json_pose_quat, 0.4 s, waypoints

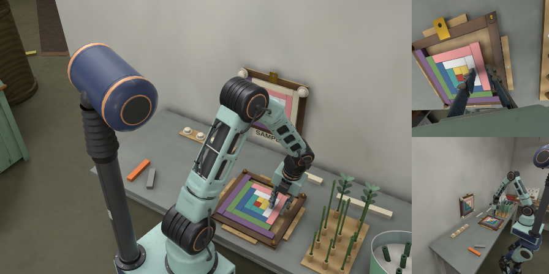R 434 -15 46, -3 17 -98, 18 -97 -17, 31. Base. Camera -426 -528 1205, 54 53 -65, 68 -73 -3
{"arm": {"position": [0.434, -0.015, 0.046], "rotation": [0.087, -0.992, -0.091, 0.007], "gripper": 0.031}, "base": [0.000, 0.000, 0.000]}

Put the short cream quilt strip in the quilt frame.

{"arm": {"position": [0.434, -0.018, 0.058], "rotation": [0.088, -0.992, -0.091, 0.008]}, "base": [0.000, 0.001, 0.000]}
